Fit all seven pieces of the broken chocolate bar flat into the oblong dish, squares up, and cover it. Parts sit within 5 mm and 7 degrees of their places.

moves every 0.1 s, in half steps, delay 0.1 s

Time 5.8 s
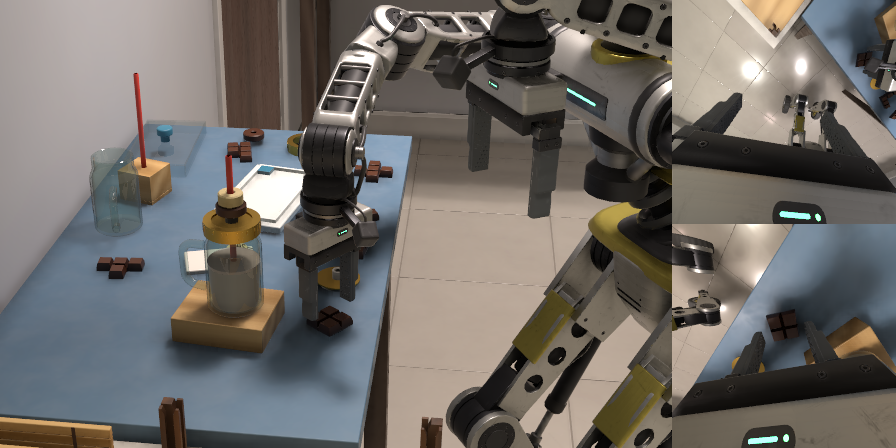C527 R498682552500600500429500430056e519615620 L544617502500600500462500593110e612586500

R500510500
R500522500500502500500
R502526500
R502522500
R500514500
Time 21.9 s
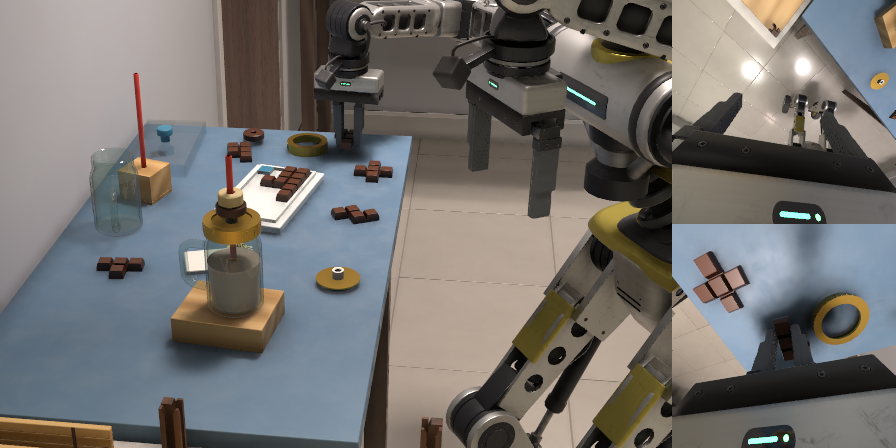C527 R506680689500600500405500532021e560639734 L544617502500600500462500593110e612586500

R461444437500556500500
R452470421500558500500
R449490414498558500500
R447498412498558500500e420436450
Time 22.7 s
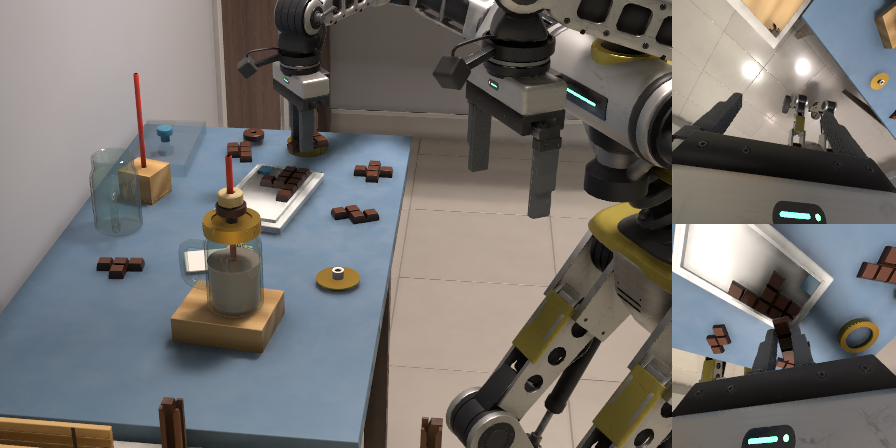C527 R484672654501600500464500593021e525615713 L544617502500600500462500593110e612586500

R445500412498558500500
R445502412498558500500e449472412
R447512414500558500500
R450520419500556502500
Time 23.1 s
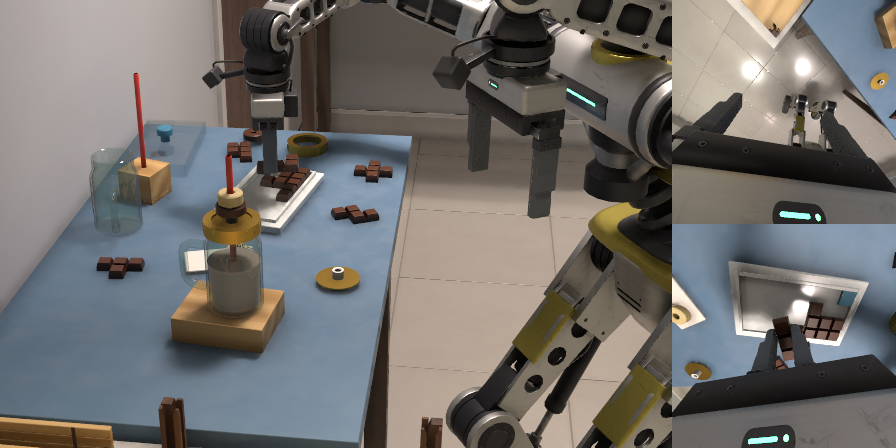C527 R473673634501600500508500600021e513610693 L544617502500600500462500593110e612586500

R464530445500544502500
R480532471500532502500
R491522491498516500500
R498508498498504500500
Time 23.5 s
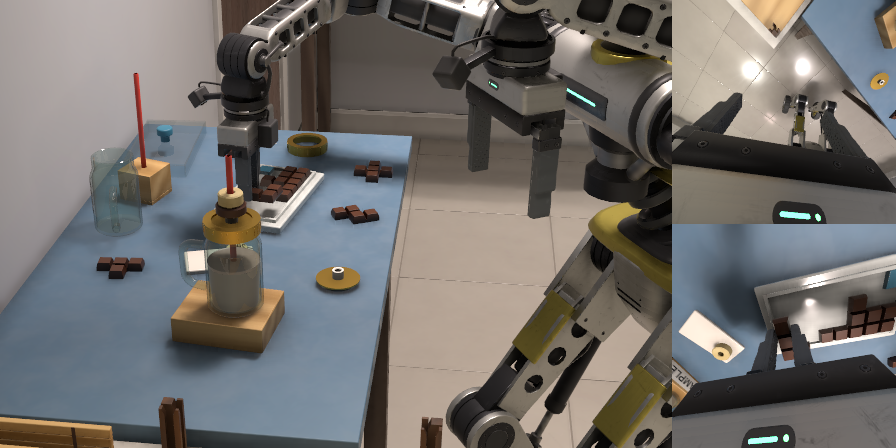C527 R467679626500600500532500595021e509611683 L544617502500600500462500593110e612586500

hold
hold
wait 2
R500506500
R500514500502500500500
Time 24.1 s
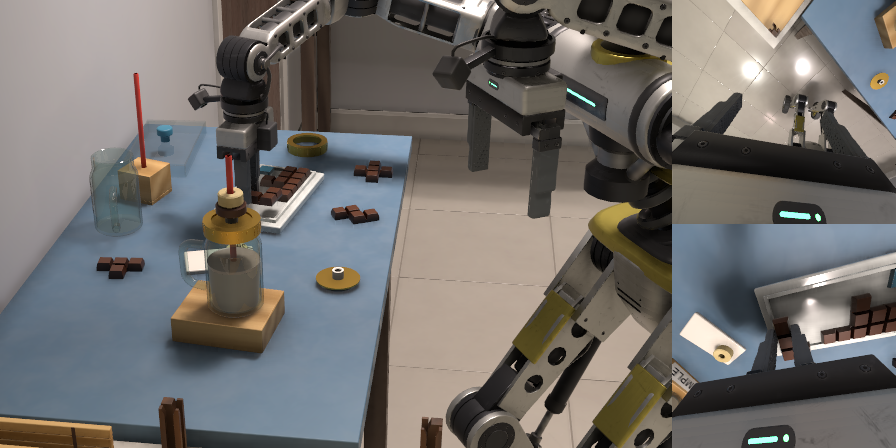C527 R467679626500600499532501595021e509612684 L544617502500600500462500593110e612586500

R500518500
R498516500
R498512500
R500508500
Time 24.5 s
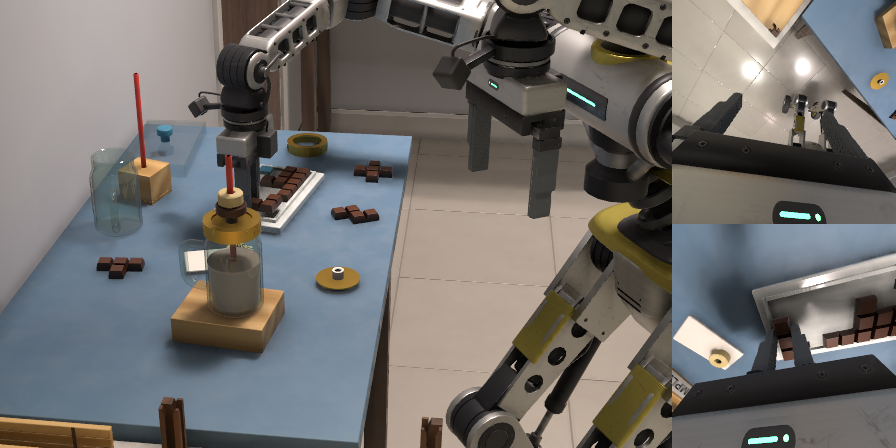C527 R467682626500600500532500595021e509613683 L544617502500600500462500593110e612586500

hold
R500502500
R500502500
hold
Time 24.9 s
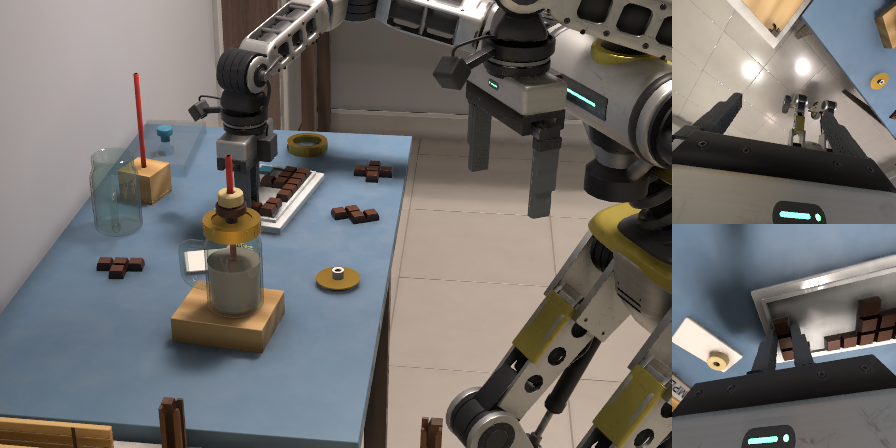C527 R467683626500600500532500595021e509613683 L544617502500600500462500593110e612586500

hold
R500500500500500500535
hold
hold
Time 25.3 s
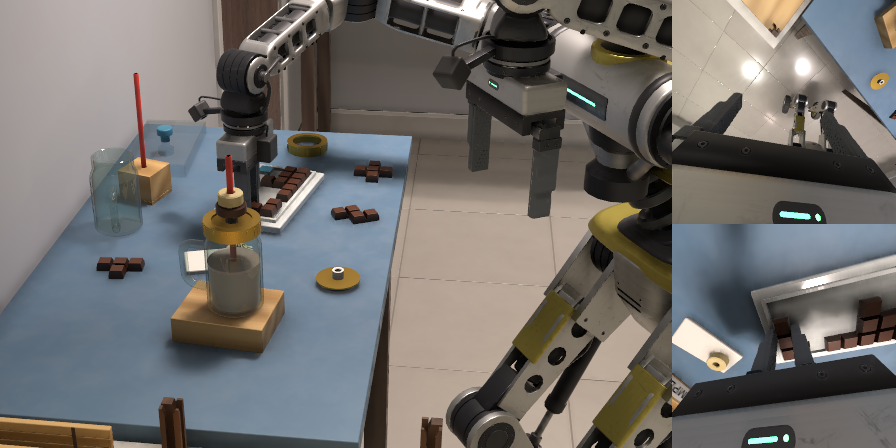C527 R467683626500600500532500595049e509613683 L544617502500600500462500593110e612586500

hold
R500496500
R502482500500504500500
R506466502498512500500
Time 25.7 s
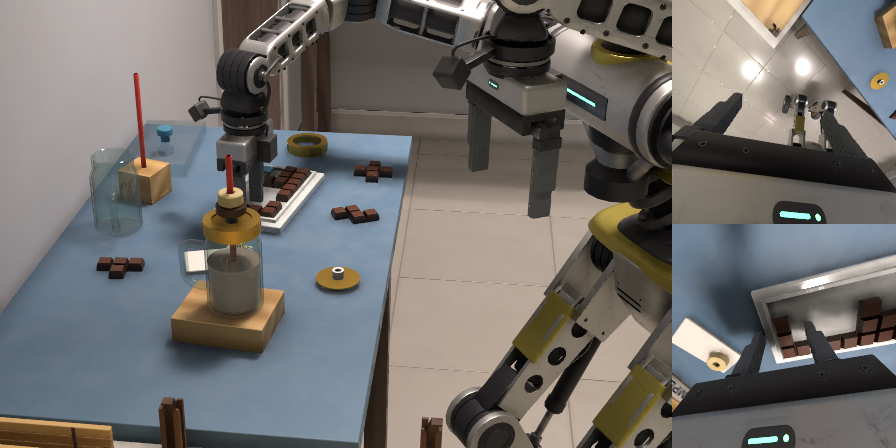C527 R467683626500600500532500595056e509613683 L544617502500600500462500593110e612586500

R530464504498536500500
R557472508500562500500
R571484509502572500500
R575494508500574498500e520478533
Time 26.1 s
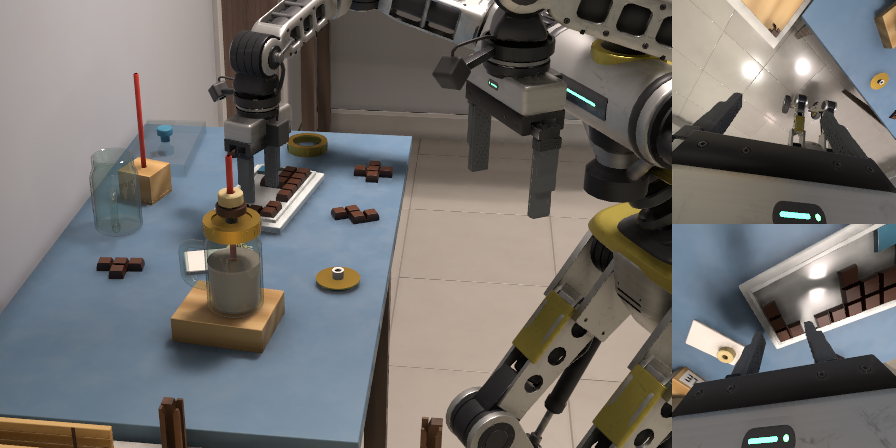C527 R476676627499600500562501579056e512608690 L544617502500600500462500593110e612586500

R577498508500574498500e520480531
R577502510500570498500e520484529
R585510512500548498500
R587518510500524500500
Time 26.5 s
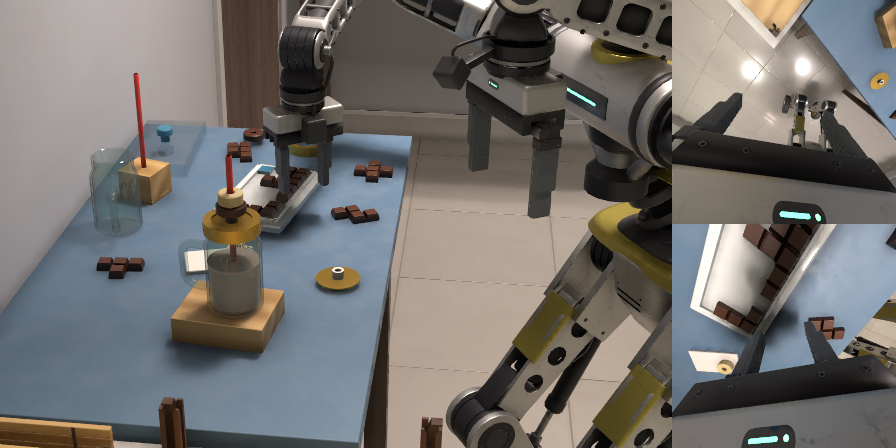C527 R493676629500600500593500538056e517605697 L544617502500600500462500593110e612586500

R565528507
R534532503500502498500
R514522501
R504508500
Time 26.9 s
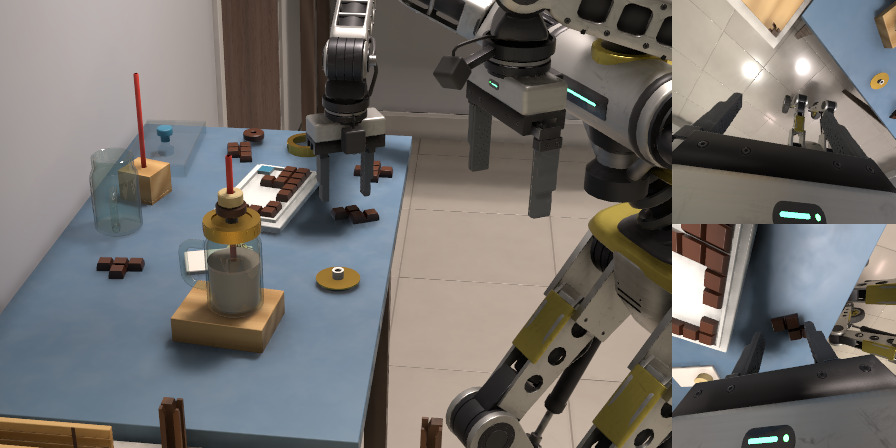C527 R505681630500600500595500532056e517606699 L544617502500600500462500593110e612586500

hold
hold
R498512500
R496522500500498500500
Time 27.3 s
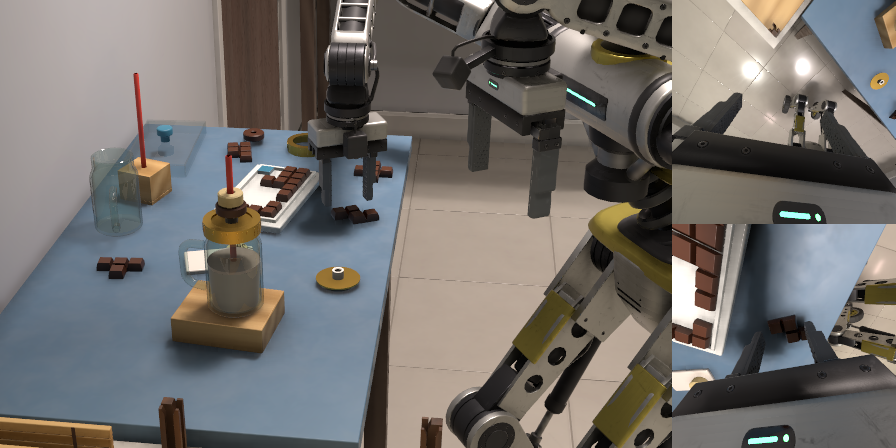C527 R505683630500600500595500532056e517607699 L544617502500600500462500593110e612586500

R496524500
R498520500
R500514500
R500508500
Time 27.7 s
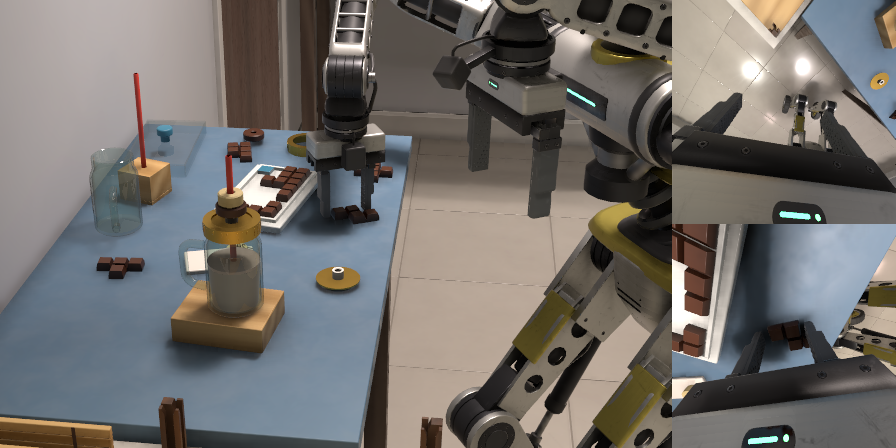C527 R504687630500600500595500532056e516609698 L544617502500600500462500593110e612586500

hold
hold
hold
R500500500500500500484
hold
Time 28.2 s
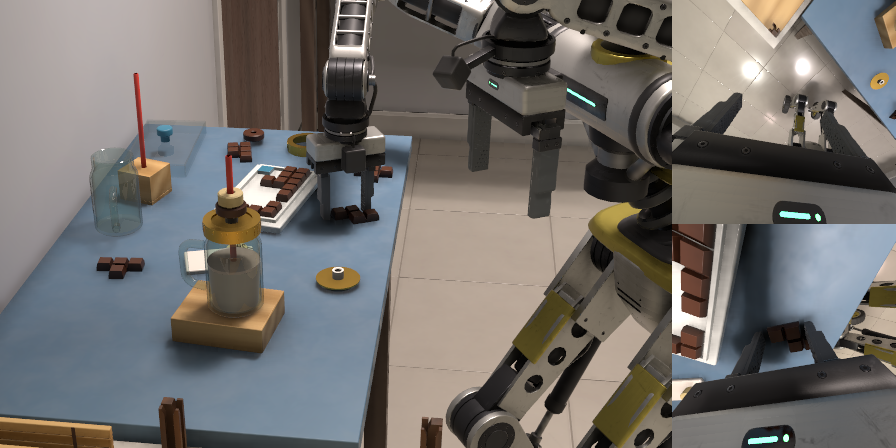C527 R504688630500600500595500532046e516609698 L544617502500600500462500593110e612586500

hold
hold
R500490500
R500472500500498500500
R489452509500486500500
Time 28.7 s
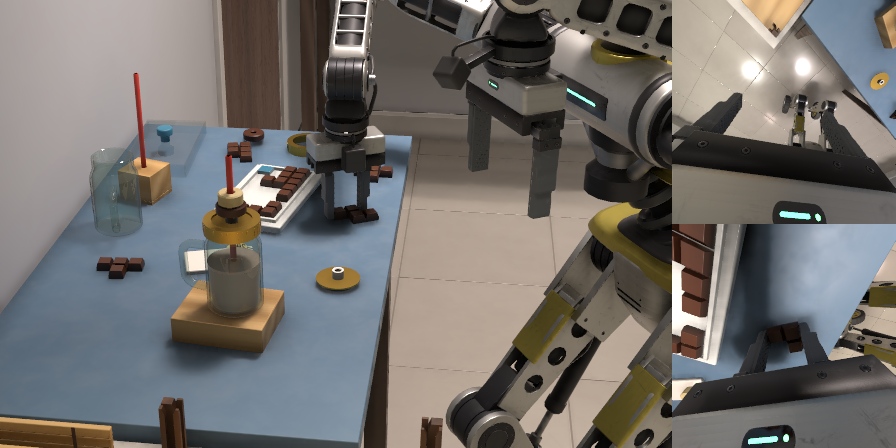C527 R504686630500600500595500533042e517608698 L544617502500600500462500593110e612586500

R468438524500466500500
R447444540500452500500
R430466553500446502500e518504529
R422488560502446502500
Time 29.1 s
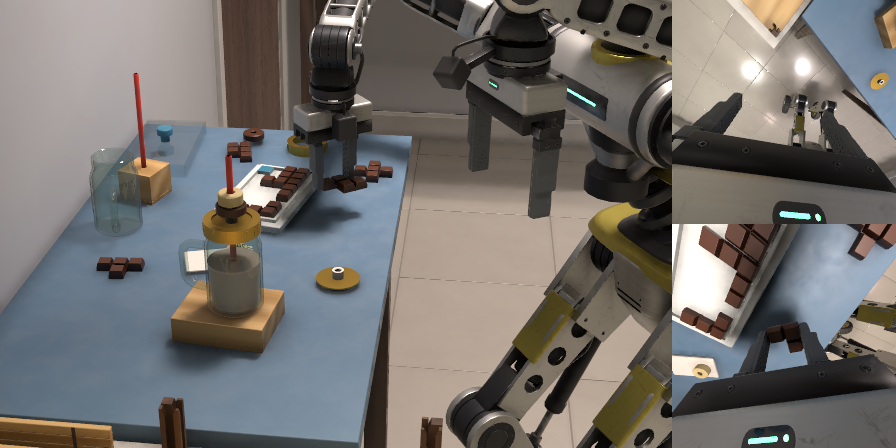C527 R496674637500600499582500557042e521608705 L544617502500600500462500593110e612586500

R420498560502446500500
R418504560500446500500
R418508560500446502500
R434516553500452502500
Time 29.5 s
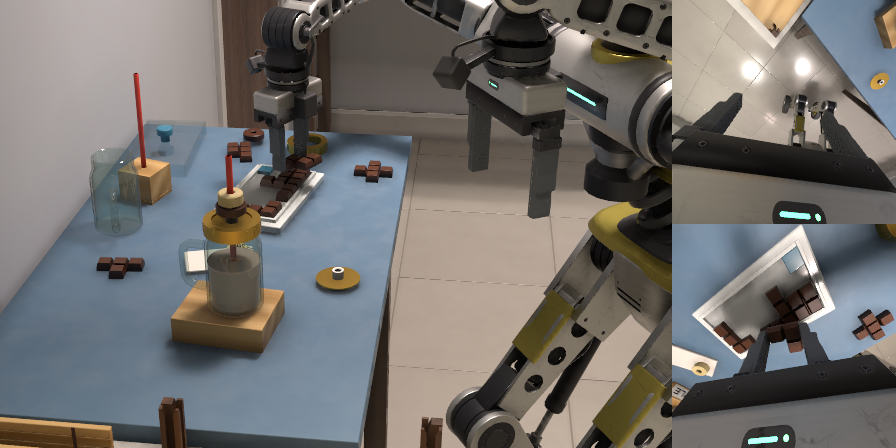C527 R478674650500600500553500585042e522612707 L544617502500600500462500593110e612586500

R457524535500464502500
R475520518502478502500
R490510505
hold
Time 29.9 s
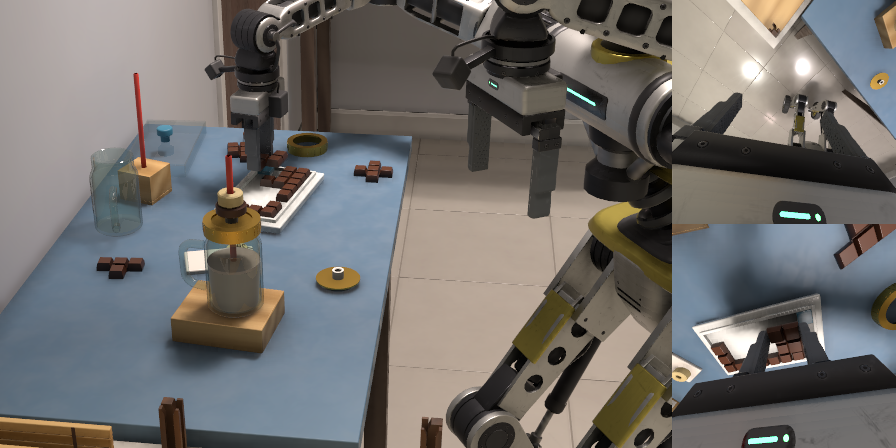C527 R470678657500600500532500595042e521614707 L544617502500600500462500593110e612586500

hold
R500500500
R500504500
R502512500498500500500
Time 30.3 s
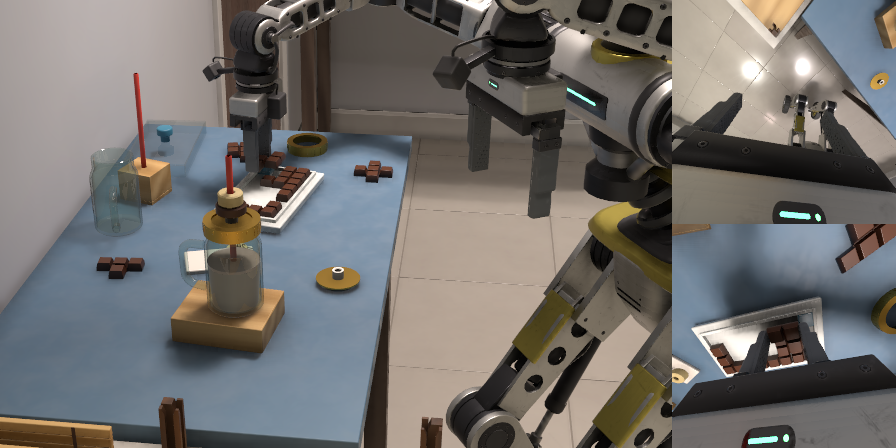C527 R469679657500600500532500595042e521614707 L544617502500600500462500593110e612586500

R502516500
R502516500
R500514498
R500510500
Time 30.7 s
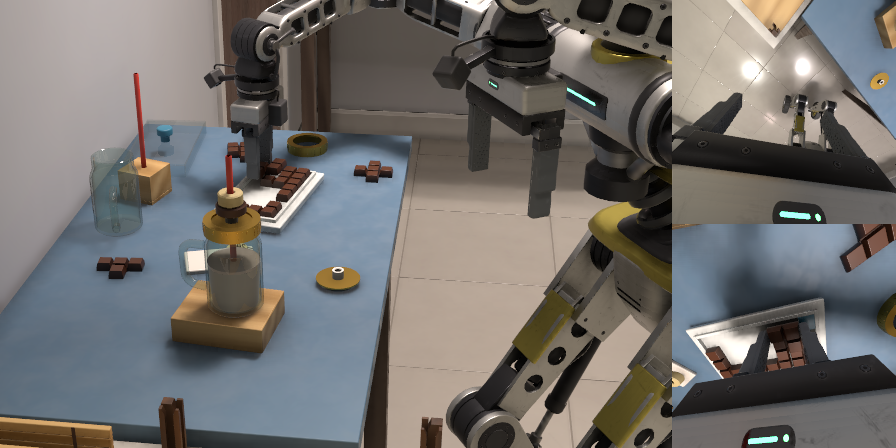C527 R470682657500600500532501595042e520615707 L544617502500600500462500593110e612586500

R500508500
hold
R500502500
hold
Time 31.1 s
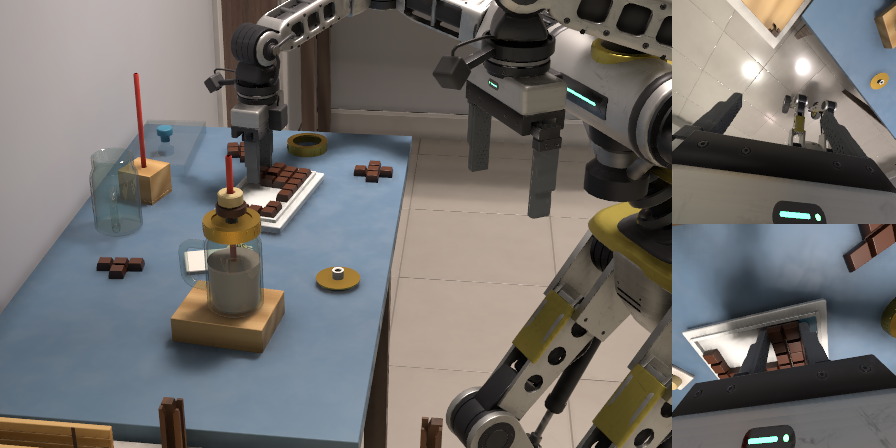C527 R470683657500600500532500595042e520616707 L544617502500600500462500593110e612586500

hold
R500500500500500500506
hold
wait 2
R500490500
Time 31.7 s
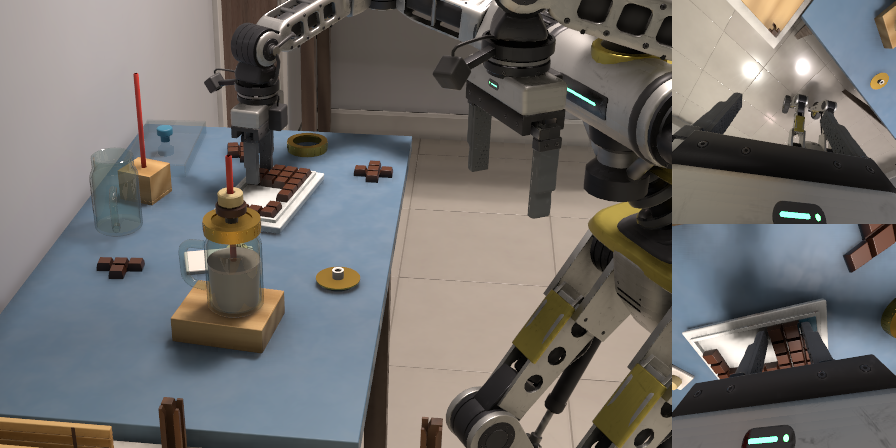C527 R470683657500600500532500595048e520616707 L544617502500600500462500593110e612586500

R500470502500498498500
R495448514500492500500e508482503
R485434537500484500500e515480511
R475442564500478500500
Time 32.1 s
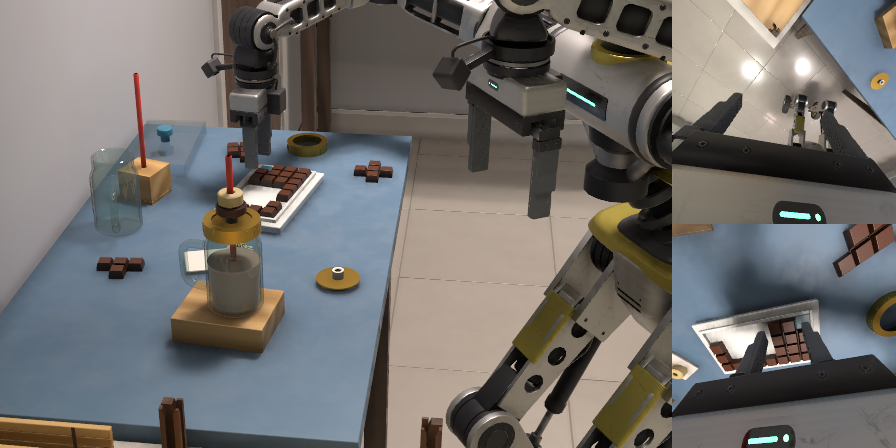C527 R468673661500600500526500597048e522613709 L544617502500600500462500593110e612586500

R466464585500476500500
R463488595502476500500
R461502597502478500500
R463524589500478500500
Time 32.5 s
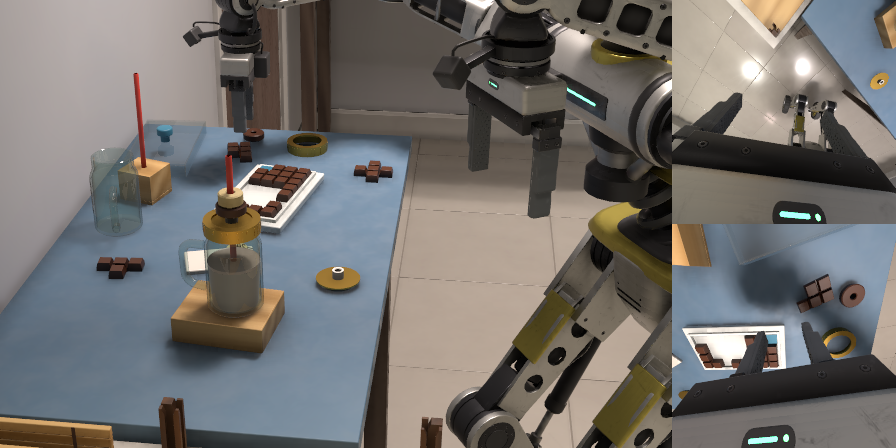C527 R460669680500600500509500600048e525615712 L544617502500600500462500593110e612586500

R468548579500476500500
R478560556502478502500
R488556529502484502500
R495538510500490500500
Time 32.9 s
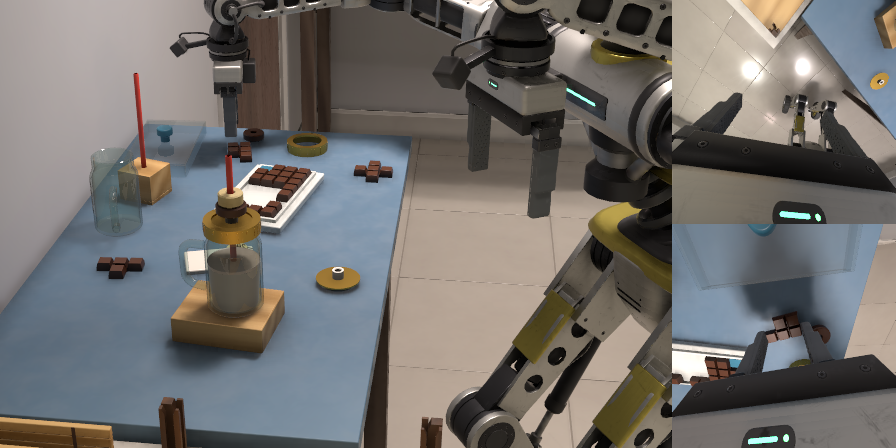C527 R456680693500600500493500600048e524619713 L544617502500600500462500593110e612586500

R498516500500496500500
R500502498
hold
hold
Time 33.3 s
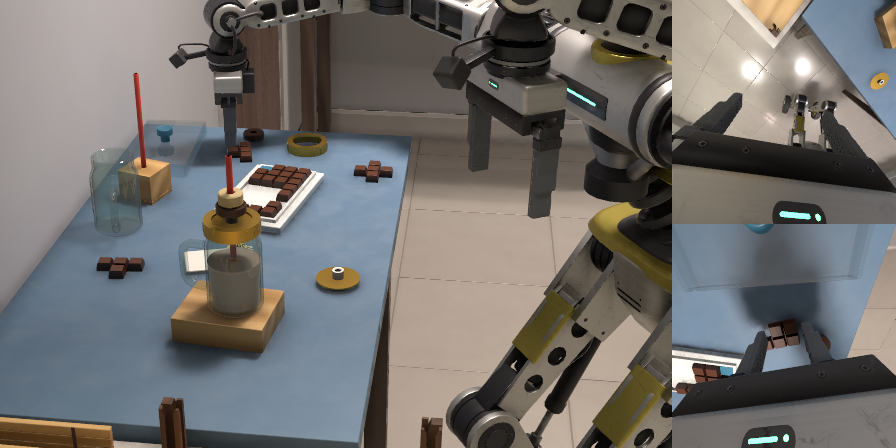C527 R455682693500600500492500600048e524620713 L544617502500600500462500593110e612586500

R502510498500500500508
R504522496
R502524498
R500520500
R500514500500500502500
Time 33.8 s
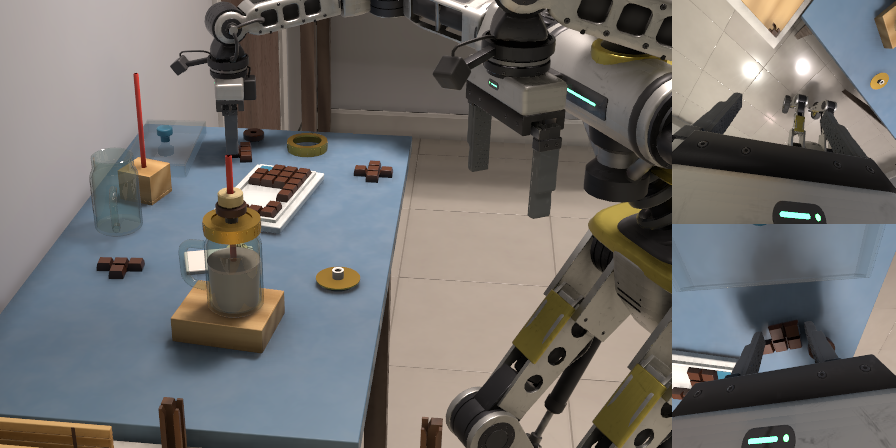C527 R456686693501600500492500600056e524621713 L544617502500600500462500593110e612586500

R500508500
R500504500
hold
hold
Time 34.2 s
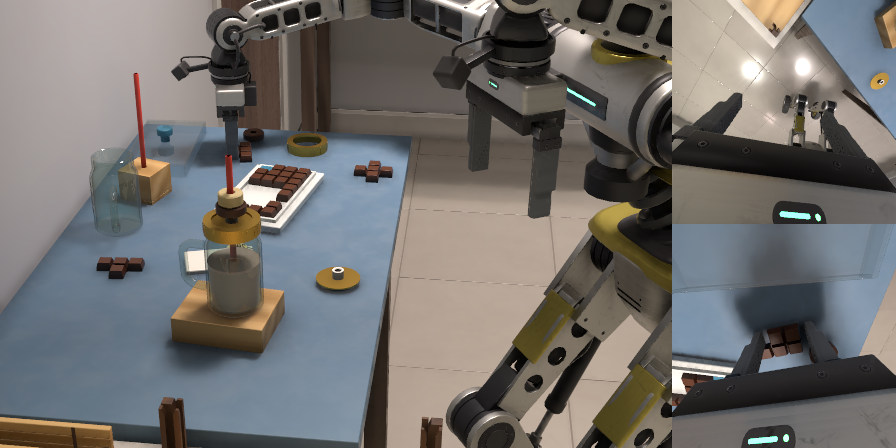C527 R456688693500600500492500600056e524621713 L544617502500600500462500593110e612586500

hold
R500500500500500500483
hold
hold
hold
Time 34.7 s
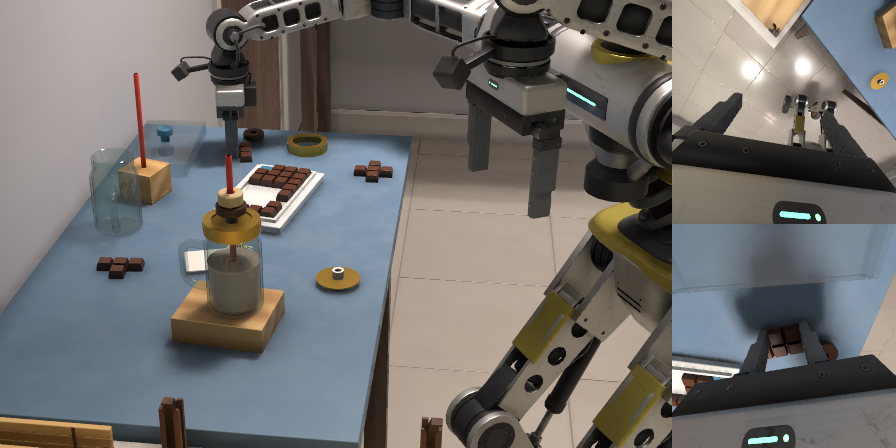C527 R456688693500600500492500600042e524621713 L544617502500600500462500593110e612586500

R500490500
R500472500
R503452488500486500500
R509438465500464500500
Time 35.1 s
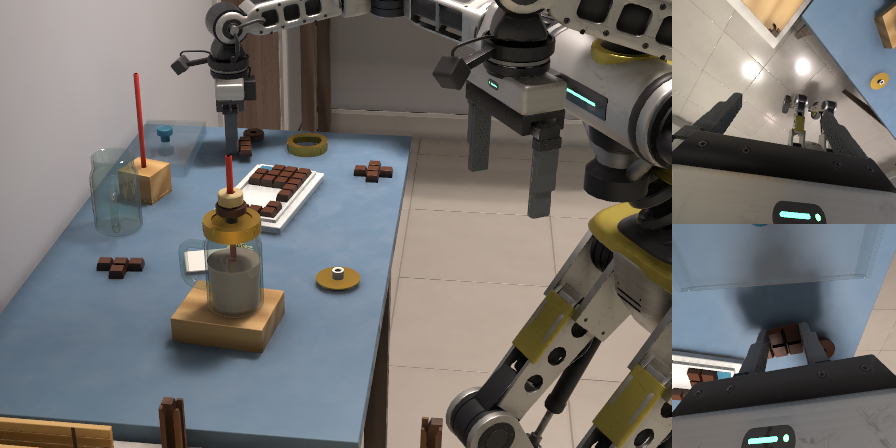C527 R456682692500600500488500599042e525620713 L544617502500600500462500593110e612586500

R516444441500450498500
R518464420500446500500
R521484410500444500500
R523494406500444500500
